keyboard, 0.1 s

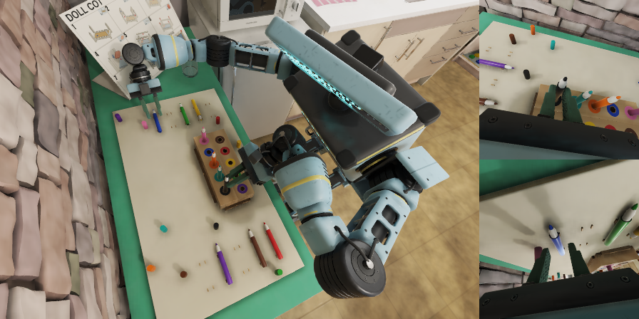R -264 676 561, 27 76 -59, 92 -2 40, 33. L 27 595 259, -71 64 -29, -38 -1 92, 13. Base. Camera 719, 8 87 49, 100 -10 0

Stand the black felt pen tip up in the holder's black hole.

R> f1 s1 L> f2 x13
